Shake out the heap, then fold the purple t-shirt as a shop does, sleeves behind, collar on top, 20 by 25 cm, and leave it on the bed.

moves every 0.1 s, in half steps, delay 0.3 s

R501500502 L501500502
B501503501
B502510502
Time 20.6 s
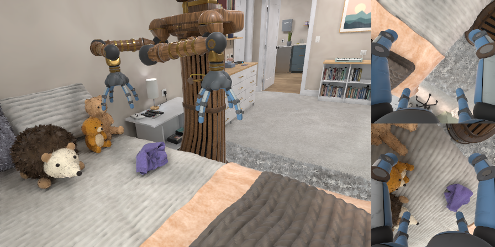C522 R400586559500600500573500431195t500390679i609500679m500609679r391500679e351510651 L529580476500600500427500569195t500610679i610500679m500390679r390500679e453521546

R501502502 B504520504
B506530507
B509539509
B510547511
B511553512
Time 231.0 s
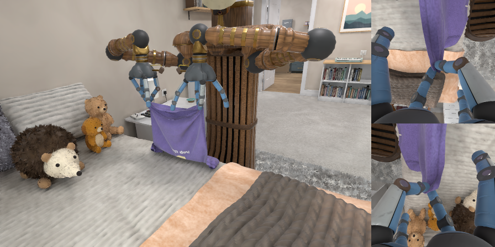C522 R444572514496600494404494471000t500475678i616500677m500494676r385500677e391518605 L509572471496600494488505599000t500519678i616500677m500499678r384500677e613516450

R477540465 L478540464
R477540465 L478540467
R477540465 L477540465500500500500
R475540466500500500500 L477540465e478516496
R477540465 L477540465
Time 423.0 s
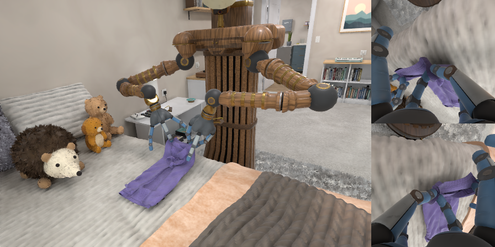C522 R469632522536591480515473405001t500500677i616500677m502521677r384500677e391576625 L503632500466591521589539476000t500504678i618500676m500484678r383500676e626565454

R487488480507528486500 L488490479514484503500
R488488479509528484500 L487490480516478502500
R490490478509528484500 L488490479516476499500t500494496i499500500m500509495r501500500
R487490477510528486500 L487490477516474499500t500492495m500511494r501500501
R486490476510526486500t500509495e499498488 L486492478516474499500t500491495i498500500m500513493r502500501
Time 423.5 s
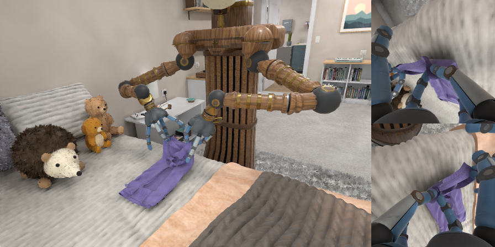C522 R467627516543587475485480403001t500500677i616500677m502521677r385500677e392580628 L499628495458587526588546490000t500504678i619500676m500484678r382500676e631569456

R488490474509526484500e499498488 L484494477516476499500t500490494i498500501m499515492
R485492474509528484500 L484494477518476498500t500489493m499516491e497504499
R485494474512526485500t500509495m497485492 L485494474517474496500t500488493m499517490
R487494473514526488500 L483494475517472493500r501500500
R486494471514526488500 L482496473517472493500
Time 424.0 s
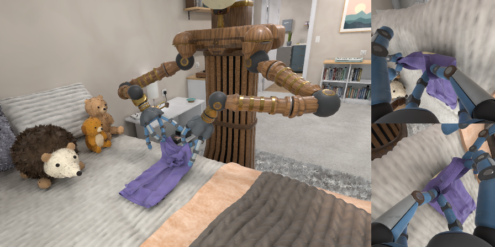C522 R463624509548583471457494410001t500501677i616500677m503521677r385500677e393582626 L495625488452583529588544519000t500504678i617500676m501484678r383500677e632573458

R483494471514526488500 L483496471517474493500
R483496471514526488500t500509495 L484496472517474493500
R483498468512526489500 L481498472517472493500
R483498468512526489500e498488472 L481498472516474492500e480492492
R484498469515524490500 L482498473516474492500e476486489
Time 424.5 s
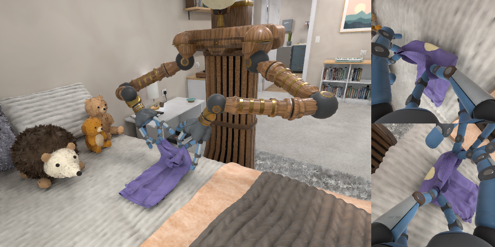C522 R459622501551580470436512424001t500501677i616500677m503521677r385500677e393582621 L490623480450581531581532548000t500503678i616500677m501484678r385500677e630574457

R483500471515524490500 L481500472516472492500
R483500471515526490500 L482500473515474490500
R484498472513524491500 L484500477513478491500
R487498477511520495500 L486500478512480492500
R491500482509516496500 L489500483510482493500
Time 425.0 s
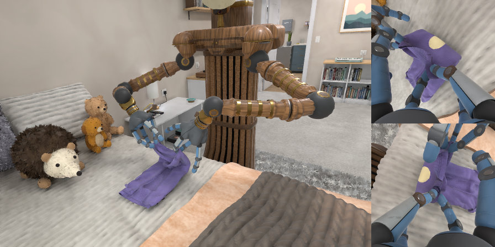C522 R454621491552580469422530445001t500501678i616500677m503521678r385500677e393580614 L485622472448580531567516572000t500503678i616500677m501484678r385500677e625574456

R492500488505512497500 L493500490507488496500
R498502494t500507496i499500500m497487494 L497500495
R500502500500502500500t500506496m497489494 L500500500500498500500t500490494i499500500m499515492
Rt500502499m497494497 Lt500494496m499510495
R501500502500500500500t500503499i502500500r499500500 Lt500495497i500500499m499508496r499500500
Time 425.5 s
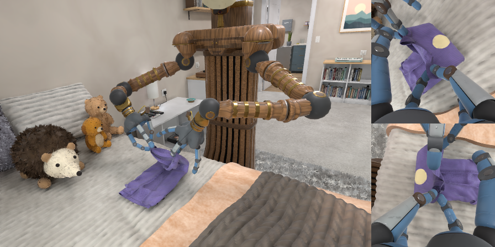C522 R450621485552580469416540463001t500501678i616500677m503521678r385500677e394578609 L481622466449580531554502584000t500503678i616500677m501484678r385500677e621573454

Ri503500499r498500499 Li502500499r498500500
Rr498500499 Li503500499r498500499
Rr498500499 Lr498500499
Ri501500500
R499502498502502499500 L499502498502498499500i501500500
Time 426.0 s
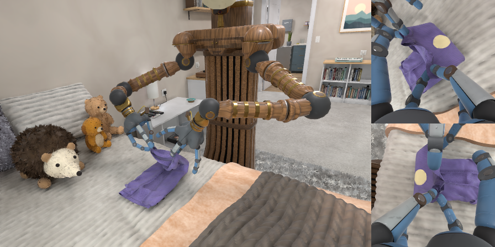C522 R450621485552580468416540464002t500500679i617500676m503521678r384500677e394578609 L481622466448580531553502584000t500504678i615500677m501484678r384500677e621573454

R496502493506506498500i501500500 L496502493505492497500
R493500486508512497500 L491500487508488494500e483486492
R488500479509516496500r499500500 L487500480509484492500i499500500m499509496
R485502474514518496500t500504498i499500500m497493497e499478467 L484502477511480491500t500493496m499510495r501500501
R486504471516522494500t500506497m497491496r501500501e501476461 L481502474512476489500t500492495i498500501m499512493
R483502468516524494500t500507496i498500501m497489495r503500501e503480462 L481502472512476489500t500490494m499514492r502500501
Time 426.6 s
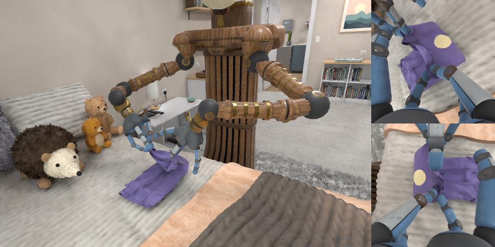C522 R449621483551580469415543470002t500500679i619500676m503522678r382500676e394577607 L480622464449580531549497587000t500504678i619500676m501484678r382500676e620572454

R483504468516524494500t500508495m497487493e506484462 L481502472512476489500t500489493i498500501m498516491
R483504471514522496500t500510494i498500501m497485492e506482462 L481502472514474488500t500488493m498517490
R483506471512518497500t500511494m497484491 L480504473511474488500r501500500
R483508471512516499500 L480506473511474488500
R484510469510516501500 L480508473511474488500
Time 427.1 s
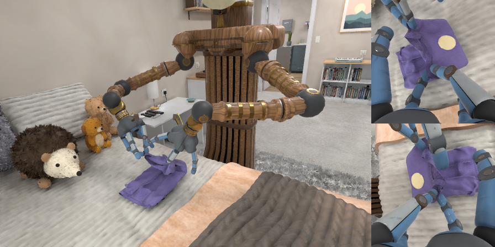C522 R444622474550582471414550495001t500501679i617500677m503521678r384500677e394573598 L475623456451582530528482594000t500504678i617500677m502484678r384500677e613569451

R483510468510516501500 L481510472511474488500
R483512471510516501500 L480512473511474488500e462484494
R484514469508514502500t500509495m497485493r501500500 L481514472508474487500
R483514471508512502500t500508495m497487493 L481514472508474487500
R484514472507510503500t500507496m497488494e516484458 L481514474508474487500
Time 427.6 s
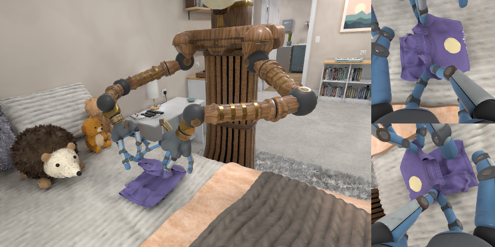C522 R439624465547584473416552515000t500501678i616500677m503522678r384500677e397569588 L469625447454584528501468595000t500503678i615500677m502484678r385500677e604566450

R486516471503506505500t500503498m497493497e516484458 L480516473508472487500
R484520472503504505500t500504498i501500500m497492497r499500500e519490456 L480518473508472487500
R483522471503502505500i501500499m497492496r498500500 L481520472509472489500
R482522469502500506500i502500499m497493497r498500499 L480520470507474488500
R483524468501500509500m497492496 L479522468507476488500
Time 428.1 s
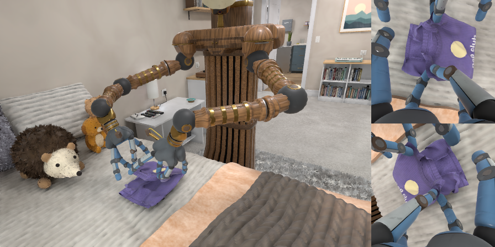C522 R434628456543587475417549527001t500501679i615500677m503522678r385500677e401566578 L463629439458587526472461588000t500503678i615500677m502484678r385500677e594563449

R483524468501498509500t500507496i501500500m497490495 L476524468505478489500e443492504
R483524471500494507500t500505497i499500500m497492496r500500501 L478524471502480489500
R486522476498494508500t500504498m497493497r500500501 L483520475501486490500
R489518481498496508500t500506497m497491495 L488518482501490494500
R493510490t500507496m497489494r501500500 L493510490499492498500
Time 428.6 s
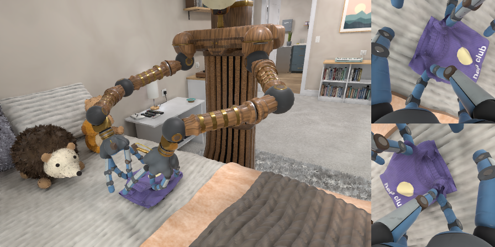C522 R429635447538590478414543528001t500501679i618500676m503521678r383500676e407566567 L457635430462589524448458574000t500503678i615500677m502485678r385500677e582562449

Rt500505497m497493496 L498504497t500492495m498512493
R499500503i501500500 Lt500495497m498508496
Rt500504498i502500500r499500499 Li501500499r499500500
Rr498500499 Li502500499r498500499
Ri501500499 Lr498500499
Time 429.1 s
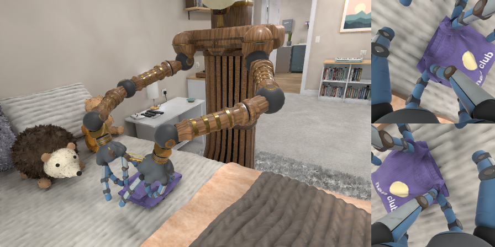C522 R426639442535591479412540525001t500501679i616500676m503521678r384500677e412566561 L454639425464591521439460568000t500503678i615500677m502484678r385500677e575562450

Li502500499r498500499
hold
Rr499500500 Li501500499
Ri501500500
hold
Li501500500
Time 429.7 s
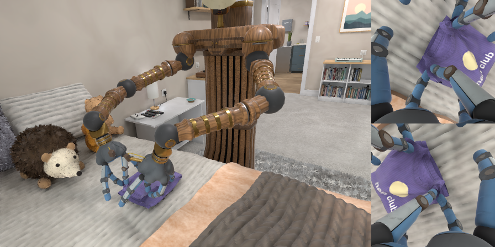C522 R426639442535591479412540525001t500501679i618500675m503522678r381500676e412566561 L454639425464591521439460569000t500504678i618500676m501484678r382500676e575562450

R500500500500498500500 L498500501502500499500
R498502497502498499500 L496502498503500498500
R492502491 L494504492502498496500
R489504488 L492506484504496495500
R490506485501498497500 L489506483507496496500
R488506486 L489508483505496497500
R491508487499498498500 L490508485504496495500
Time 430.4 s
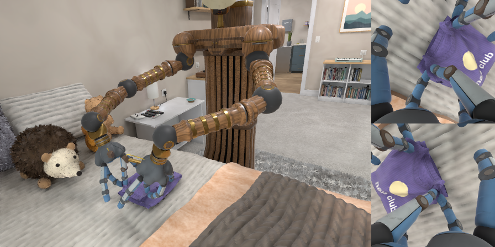C522 R425639440536591480412540524001t500501679i619500676m503522678r381500676e414566558 L453639423466591522438460567000t500504678i619500676m501484678r382500676e572562451

R491510487 L491508487504496495500
R491510489499500498500 L492510488503496498500
R494508492 L493510490503498498500
R497506495500500500500 L496508493501498497500
Ri499500500r501500500
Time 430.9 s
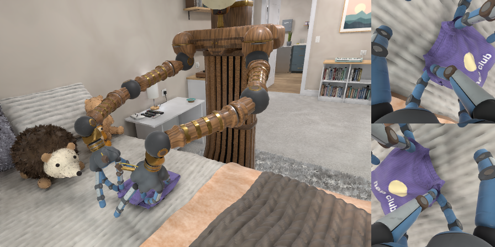C522 R422641436539590481412542523001t500501679i619500676m503522678r381500676e421565550 L450641418469591527434459563000t500504678i619500676m501484678r382500676e561563454

R502500503
hold
Ri501500500r499500500
hold
hold
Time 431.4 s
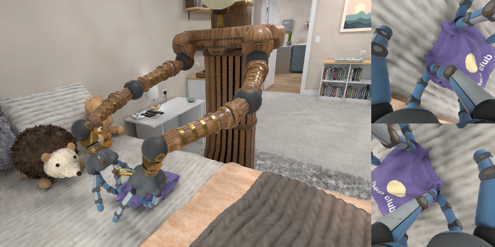C522 R421642434540590481413543523001t500501679i618500676m502522678r382500676e425565546 L449643416470591528432459561000t500504678i619500676m501484678r382500676e556563456

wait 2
R503498508
L502498503
hold
R503500505
R503500505500498500500
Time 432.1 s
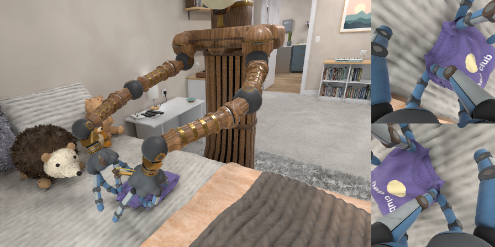C522 R421642434539590481413543523001t500501679i619500676m502522678r381500676e425565547 L449643416470591527432459561000t500504678i619500676m500484678r382500676e556563456

hold
hold
R500500507
R498500508
R496502508
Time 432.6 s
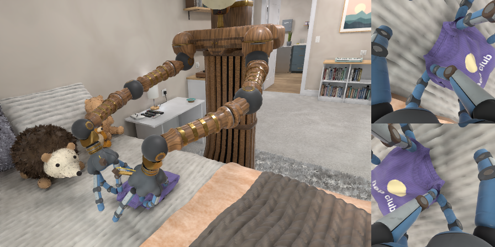C522 R421642434540590482412543522001t500501679i619500676m502522678r381500676e425565547 L449643416470591527432459561000t500504678i619500676m500484678r382500676e557563456

R496502508 L502502503
R497502509
R497502509
hold
hold
